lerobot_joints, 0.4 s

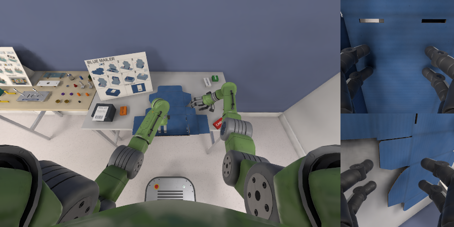R joints 15 26 29 26 69 -102 -83, 626 -187 64, 14 59 -80, -13 81 57, 66, tips 18 -41 146, 18 41 147, -18 41 146, -18 -42 147. L joints -20 -13 67 31 28 -98 -130, 497 50 20, 8 0 -100, 100 0 8, 76, tips 18 46 147, 18 -46 146, -18 -45 146, -18 48 147. Torso joints 773. Base. Head 0 58. Camera 97 -1 805, 53 0 -85, 0 -100 0
{"right_j1.pos": 14.9, "right_j2.pos": 26.2, "right_j3.pos": 29.5, "right_j4.pos": 26.1, "right_j5.pos": 68.7, "right_j6.pos": -101.8, "right_j7.pos": -83.0, "right_grip.pos": 52, "right_thumb_x.pos": 18.4, "right_thumb_y.pos": -40.8, "right_thumb_z.pos": 146.4, "right_index_x.pos": 18.4, "right_index_y.pos": 41.4, "right_index_z.pos": 146.8, "right_middle_x.pos": -18.4, "right_middle_y.pos": 41.0, "right_middle_z.pos": 146.3, "right_ring_x.pos": -18.4, "right_ring_y.pos": -41.5, "right_ring_z.pos": 146.7, "left_j1.pos": -20.2, "left_j2.pos": -12.5, "left_j3.pos": 67.3, "left_j4.pos": 31.1, "left_j5.pos": 28.5, "left_j6.pos": -97.8, "left_j7.pos": -129.7, "left_grip.pos": 60, "left_thumb_x.pos": 18.4, "left_thumb_y.pos": 46.2, "left_thumb_z.pos": 146.9, "left_index_x.pos": 18.4, "left_index_y.pos": -46.0, "left_index_z.pos": 146.3, "left_middle_x.pos": -18.4, "left_middle_y.pos": -45.5, "left_middle_z.pos": 146.4, "left_ring_x.pos": -18.4, "left_ring_y.pos": 48.0, "left_ring_z.pos": 147.1, "t1.pos": 772.9, "forward.pos": 0.0, "left.pos": 0.0, "turn_left.pos": 0.0, "pan.pos": 0.0, "tilt.pos": 58.0}

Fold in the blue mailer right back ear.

{"right_j1.pos": 13.6, "right_j2.pos": 29.1, "right_j3.pos": 23.7, "right_j4.pos": 24.9, "right_j5.pos": 66.5, "right_j6.pos": -96.2, "right_j7.pos": -87.0, "right_grip.pos": 53, "right_thumb_x.pos": 18.4, "right_thumb_y.pos": -40.1, "right_thumb_z.pos": 146.6, "right_index_x.pos": 18.4, "right_index_y.pos": 42.0, "right_index_z.pos": 146.7, "right_middle_x.pos": -18.4, "right_middle_y.pos": 40.6, "right_middle_z.pos": 146.3, "right_ring_x.pos": -18.4, "right_ring_y.pos": -41.7, "right_ring_z.pos": 146.8, "left_j1.pos": -22.1, "left_j2.pos": -20.7, "left_j3.pos": 67.1, "left_j4.pos": 39.1, "left_j5.pos": 20.8, "left_j6.pos": -87.5, "left_j7.pos": -131.2, "left_grip.pos": 48, "left_thumb_x.pos": 18.4, "left_thumb_y.pos": 46.2, "left_thumb_z.pos": 146.9, "left_index_x.pos": 18.4, "left_index_y.pos": -36.3, "left_index_z.pos": 146.7, "left_middle_x.pos": -18.4, "left_middle_y.pos": -41.8, "left_middle_z.pos": 147.3, "left_ring_x.pos": -18.4, "left_ring_y.pos": 50.5, "left_ring_z.pos": 146.9, "t1.pos": 771.8, "forward.pos": 0.1, "left.pos": 0.0, "turn_left.pos": 0.0, "pan.pos": -0.1, "tilt.pos": 57.9}
